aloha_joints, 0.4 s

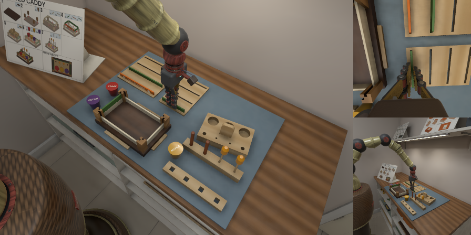R joints -16 32 32 75 0 40 -98, 647 179 38, 0 0 -100, 91 41 0, 5. Torso joints 312. Base. Camera 358 -326 695, 32 52 -79, 87 -49 3
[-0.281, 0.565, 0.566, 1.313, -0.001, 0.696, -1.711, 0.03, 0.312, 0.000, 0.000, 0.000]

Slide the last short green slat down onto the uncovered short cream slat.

[-0.280, 0.499, 0.553, 1.347, -0.002, 0.733, -1.686, 0.00, 0.312, 0.000, 0.000, 0.000]
